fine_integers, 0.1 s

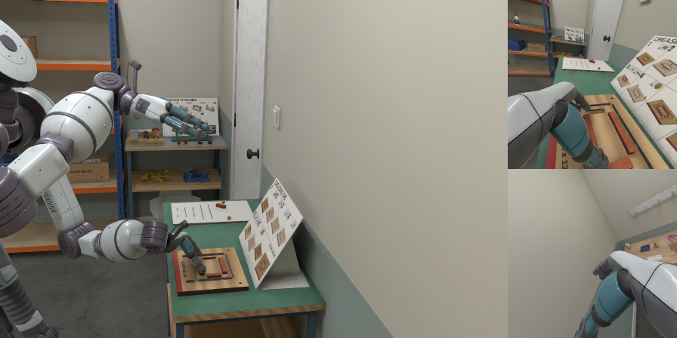R 701 -213 1435, 83 35 -43, 39 -92 2, 119, tips 21 -14 152, 30 130 154, 6 130 155. L 675 94 872, 63 15 -76, 23 -97 1, 69, tips 22 4 153, 21 -116 155, 9 -54 92. Base. Camera 887 -1532 1729, -2 95 -30, 100 3 3
70147,-21275,143548,-24502,-5236,-15501,11900,2131,-1357,15191,2994,12957,15361,575,13024,15452,67535,9436,87184,-28614,-3442,-10471,6856,2158,387,15299,2113,-11599,15458,878,-5420,9240,0,0,0

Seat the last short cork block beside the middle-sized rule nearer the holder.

70149,-21258,143529,-24507,-5237,-15498,11900,2124,-1353,15192,2996,12954,15362,572,13023,15453,67524,11908,88784,-28488,-3806,-10426,5510,2158,-613,15299,2113,-10599,15458,879,-5470,9194,0,-2,0
